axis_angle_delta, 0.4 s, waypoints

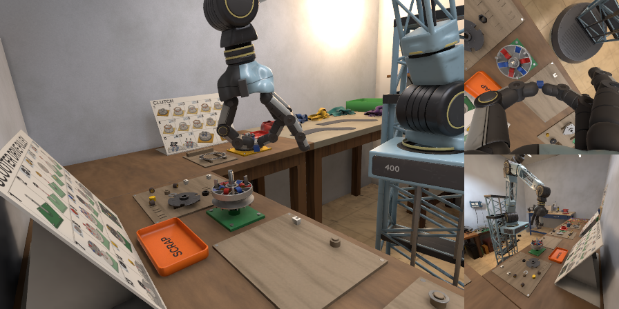R 519 -219 181, -18 -1 -98, -64 76 11, 5, tips 0 -18 158, 30 96 176, 0 11 161, -30 95 176. Base. Camera 950 187 321, -64 -73 -26, -73 67 -9

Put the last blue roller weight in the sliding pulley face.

position: 0.2 -7.6 -2.8; rotation: -0.30 0.46 -0.84 17.7; gripper: 0.0; thumb: 0.0 0.6 -0.3; index: 0.0 -0.1 0.0; middle: 0.0 -0.8 -0.5; ring: 0.0 0.0 0.0
base: 0.0 0.0 0.0
